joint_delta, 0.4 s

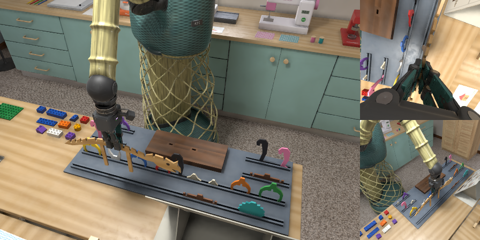R joints 140 18 -25 102 7 -34 -82, 662 -574 204, 1 0 -100, 71 -71 1, 6. Torso joints 650. Base. Camera 1408 -691 935, -68 33 -66, 45 89 -1

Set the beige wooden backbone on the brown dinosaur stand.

R549439512546511474535494
